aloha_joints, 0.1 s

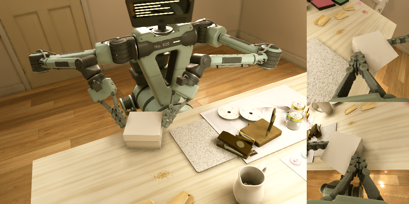R joints 92 105 -75 140 -87 62 57, 433 -320 69, 60 24 -77, -20 -88 -43, 0. L joints 84 20 -75 110 -109 59 54, 503 -182 68, 27 -69 -67, -67 -63 38, 0. Torso joints 175. Camera 1090 -404 609, -78 24 -58, 36 93 -9
[1.466, 0.350, -1.316, 1.919, -1.895, 1.032, 0.945, 0.00, 1.607, 1.833, -1.310, 2.436, -1.519, 1.090, 0.996, 0.00, 0.175]

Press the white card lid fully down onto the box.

[1.464, 0.345, -1.317, 1.918, -1.895, 1.028, 0.944, 0.00, 1.604, 1.831, -1.313, 2.438, -1.524, 1.082, 1.000, 0.00, 0.175]
